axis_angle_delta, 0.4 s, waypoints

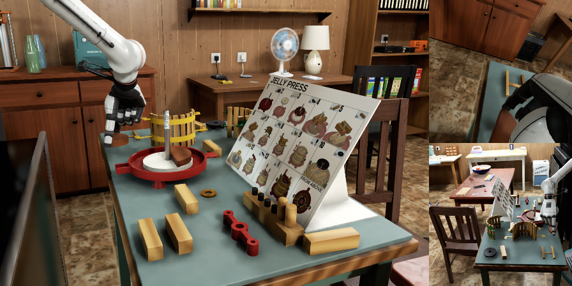R 439 153 84, -24 3 -97, 39 92 -7, 88, tips 21 -8 177, 21 139 179, 9 63 89, -14 60 79, -31 59 72. Base. Camera 225 -959 414, 44 84 -31, 89 -46 0

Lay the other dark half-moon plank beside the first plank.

position: -1.7 -3.8 1.8; rotation: -0.20 0.15 -0.97 26.2; gripper: 7.3; thumb: 0.0 1.9 0.3; index: 0.1 -1.9 0.3; middle: 0.0 0.0 0.0; ring: 0.0 0.0 0.0; little: 0.1 -0.1 0.1
base: 0.0 0.0 0.0
